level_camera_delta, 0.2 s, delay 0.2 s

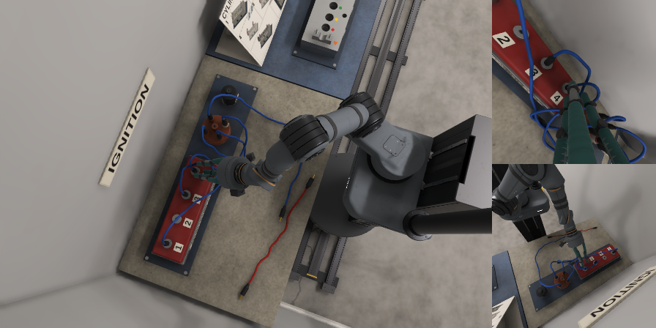R -172 1293 211, -69 70 16, -69 -71 12, 30. Base. Camera 2286, -2 98 18, 100 2 0

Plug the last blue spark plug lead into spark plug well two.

R569445481472506505501 B500500500
